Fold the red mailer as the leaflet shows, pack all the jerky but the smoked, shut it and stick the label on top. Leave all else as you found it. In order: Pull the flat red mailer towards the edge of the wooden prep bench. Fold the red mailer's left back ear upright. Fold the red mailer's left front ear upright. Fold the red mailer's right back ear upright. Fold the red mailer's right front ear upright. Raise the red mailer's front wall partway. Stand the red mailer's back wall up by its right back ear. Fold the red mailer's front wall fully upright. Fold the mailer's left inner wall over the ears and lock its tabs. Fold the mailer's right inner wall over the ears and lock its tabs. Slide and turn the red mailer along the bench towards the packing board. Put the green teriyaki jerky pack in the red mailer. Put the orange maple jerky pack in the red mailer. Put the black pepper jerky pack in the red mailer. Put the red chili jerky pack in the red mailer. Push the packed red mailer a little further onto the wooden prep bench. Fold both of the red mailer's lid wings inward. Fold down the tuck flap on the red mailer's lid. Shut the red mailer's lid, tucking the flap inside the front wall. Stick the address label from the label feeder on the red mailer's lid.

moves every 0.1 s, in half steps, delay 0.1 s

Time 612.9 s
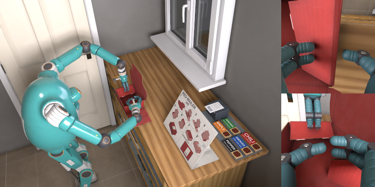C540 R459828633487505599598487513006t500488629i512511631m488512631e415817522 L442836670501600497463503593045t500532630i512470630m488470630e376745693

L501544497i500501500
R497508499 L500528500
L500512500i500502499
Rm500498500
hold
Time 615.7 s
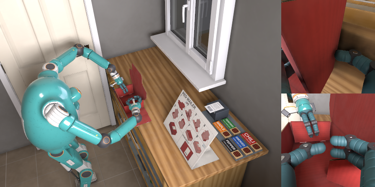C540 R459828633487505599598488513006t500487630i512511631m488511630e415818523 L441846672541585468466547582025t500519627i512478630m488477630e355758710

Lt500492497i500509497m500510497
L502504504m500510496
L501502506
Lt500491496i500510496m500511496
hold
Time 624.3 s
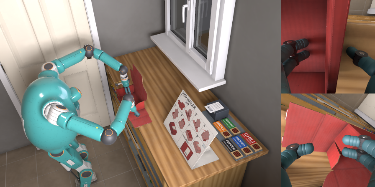C540 R457828590503592540417480552045t500468629i512530631m488530631e431780497 L443846671499600503464497593065t500541641i512459643m488459643e380751689

R500546453478436431500 L498514501
R502548457477438433500
R506558471473448438500 Li500499501
R509566487472462445500 L496514502504500503500m500498501
R511558499478476458500 Li500498501
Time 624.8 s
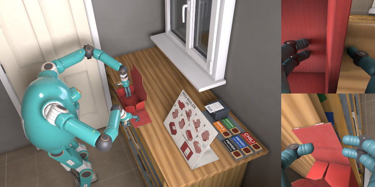C540 R458842578540586532410544494045t500468629i512530631m488530631e426781487 L443846671500600502464498593065t500542641i512460642m488460642e380752690

R508542503484486472500
R505522502491494486500
R504508503
Lm500497501
Li500498502
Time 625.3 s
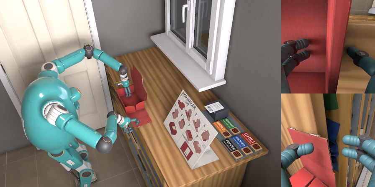C540 R460851578555579528424561476045t500468629i512530631m488530631e425788490 L443846671500600502464498593065t500542641i512460642m488460642e380752690

R504500498 Li500497502
R518502496 L498518501
R531504494 L498524501
R537496503502502499500
R539480512506502499500
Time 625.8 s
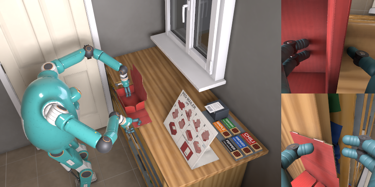C540 R464851577555579527424561477045t500468629i512530631m488530631e425787489 L443846671500600501464499593065t500542641i512460642m488460642e380752689

R524448513513506500500 Lm500496502
R504422509521510503500 Lm500495502
R494412512524510504500 Li500496502
R492414521524508504500 Li500495503
R489418536522506505500 Lm500494502
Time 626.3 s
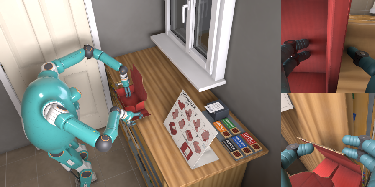C540 R466834581556574536422562493045t500468629i512530631m488531631e426781487 L443846671500600501464499593065t500542641i512460642m488460642e380752690

R486426549519504507500
R486438564512502507500 Li500495503m500494502
R489448574508500507500m500499499
R494460580502498508500m500498499 Li500494502m500494502
R500472580497496508500
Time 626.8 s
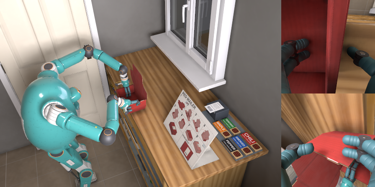C540 R462816597553572544419558502045t500468629i512530631m488531630e431778495 L443846671500600501464499593065t500542641i512460643m488460643e380752690

R504482573494496505500 Li500494502
R504490560492496506500 Lm500493501
R503496534
Rm500500501
hold
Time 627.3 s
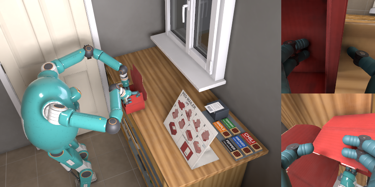C540 R462812611548577542416554497045t500468629i512530631m488530630e437775513 L443846671500600501464499593066t500542641i512459642m488459643e380752690

hold
Rm500501500 Li500494502
Rm500501500
R505502502
R507504501
Rm500501500
hold
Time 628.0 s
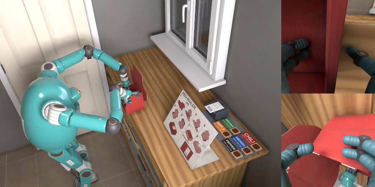C540 R463812611548577542416554497045t500468629i512530631m488530631e437775512 L443846671500600501464499593066t500542641i512459642m488459643e380752690

hold
R506506513501506511500
R509514524503514525500
R510522535506526541500
R508532540510538553500
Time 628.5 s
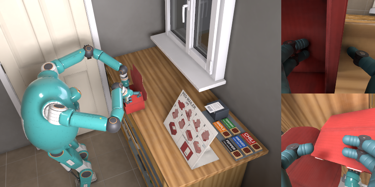C540 R464815614541582540410543504045t500468629i512530631m488531631e437776516 L443846671500600501464499593066t500542641i512459642m488459643e380752690

R504540536510550559500
R497548526510560562500
R495548518502568556500
R494544512494570552500
R494538507482572546500
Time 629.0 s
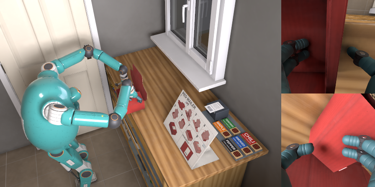C540 R462826621512594532417491555045t500468629i512529630m488531630e436782530 L443846671500600501464499593066t500542641i512459642m488459643e380752690

R493536503474572539500
R495538503466560523500i500503502
R498542501461544507500i500504502
R502544504471526499500i500504502
R503546505486512498500i500504502
